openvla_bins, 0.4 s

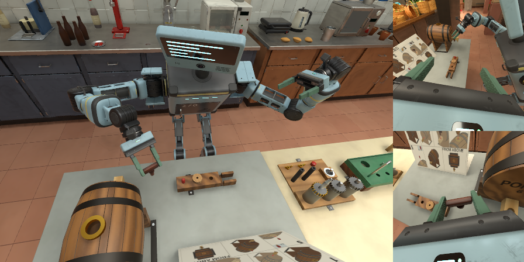R -164 132 653, 45 89 7, -78 42 -46, 57. L 375 -160 724, -90 44 -4, -29 -51 81, 110. Base. Camera 793, 5 -69 -72

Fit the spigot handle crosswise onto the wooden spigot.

72 141 109 125 170 170 110 128 128 128 128 128 128 255 128 128 128
